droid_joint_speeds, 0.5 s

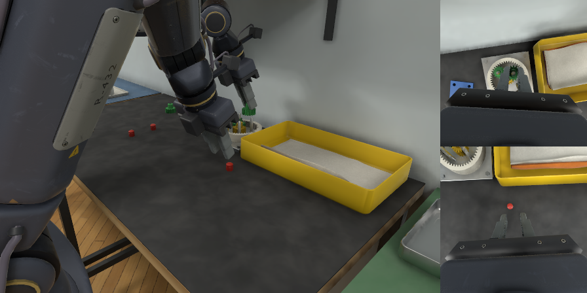R joints 7 21 36 116 -59 48 -117, 460 -116 883, 42 0 -91, 0 -100 -1, 27. L joints -6 59 45 57 -65 69 -149, 660 -17 915, 40 -12 -91, -28 -96 0, 16. Torso joints 388. Base. Camera 60 -515 1144, 64 65 -41, 71 -71 -1

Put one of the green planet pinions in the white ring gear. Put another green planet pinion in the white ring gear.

[0.00, 0.00, -0.01, 0.02, -0.02, -0.02, 0.02, 0.76, -0.04, 0.04, 0.00, -0.06, -0.02, 0.01, 0.00, 1.00, 0.000, 0.000, 0.000, 0.000]
